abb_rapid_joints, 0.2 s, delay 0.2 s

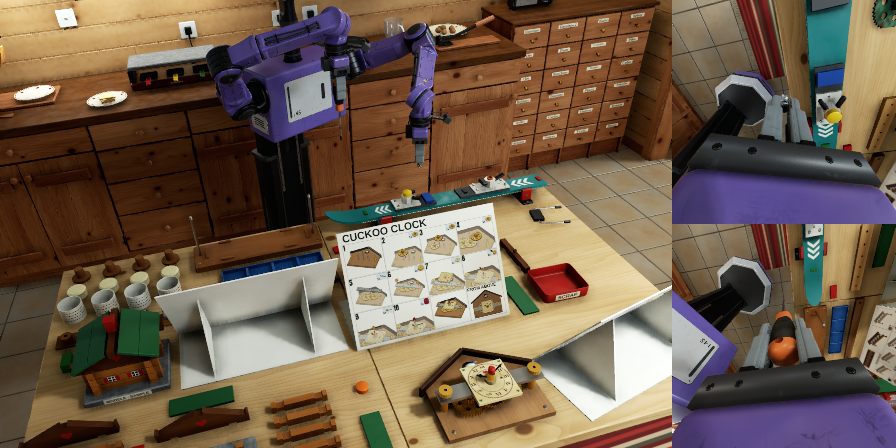R joints 140 29 77 93 90 126 -48, 405 -82 428, 0 0 -100, 93 -38 0, 33. L joints 118 30 56 91 -40 -87 -60, 535 140 169, 0 1 -100, 70 -71 0, 12. Torso joints 737. Base. Camera 1707 -1086 1078, -66 49 -57, 63 78 -6
T_ROB_R: MoveAbsJ [140.2,29.0,77.5,93.4,90.0,125.7,-48.3], vmax, fine, tool0;
T_ROB_R: g_MoveTo 32.6;
T_ROB_L: MoveAbsJ [118.5,30.2,56.3,91.3,-39.8,-86.6,-60.2], vmax, fine, tool0;
T_ROB_L: g_MoveTo 11.9;
Set_torso [736.8];
Set_base [0.0,0.0,0.0];

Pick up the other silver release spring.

T_ROB_R: MoveAbsJ [140.5,29.8,77.7,94.4,90.1,125.8,-48.1], vmax, fine, tool0;
T_ROB_R: g_MoveTo 0.4;
T_ROB_L: MoveAbsJ [119.2,30.1,56.1,92.1,-39.8,-86.5,-59.1], vmax, fine, tool0;
T_ROB_L: g_MoveTo 0.0;
Set_base [101.9,10.8,12.9];
